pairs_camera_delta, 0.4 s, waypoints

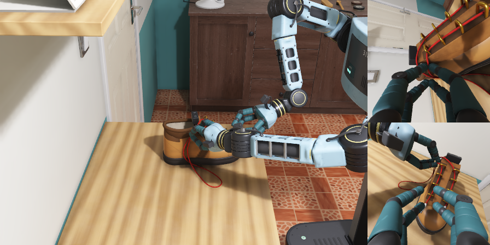R 183 25 1441, -87 48 -7, -42 -66 63, 16, tips 18 -16 131, 19 16 131, -19 16 131, -19 -16 131. L 45 34 1385, -55 -12 83, 30 89 33, 0, tips 19 7 132, 19 -8 132, -19 -5 132, -19 6 132. Base. Camera 875, 0 -86 -51

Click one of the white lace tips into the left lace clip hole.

R: position x=+0 y=+0 z=+0 grip=-1 thumb thumb_x=+0 thumb_y=-1 thumb_z=+0 index index_x=+0 index_y=+0 index_z=+0 middle middle_x=+0 middle_y=+0 middle_z=+0 ring ring_x=+0 ring_y=+0 ring_z=+0 | L: position x=+0 y=+0 z=+1 thumb thumb_x=+0 thumb_y=-19 thumb_z=-10 index index_x=+0 index_y=+27 index_z=-15 middle middle_x=+0 middle_y=+25 middle_z=-15 ring ring_x=+0 ring_y=-24 ring_z=-14 | base forward=+0 left=+0 turn_left=+0.0
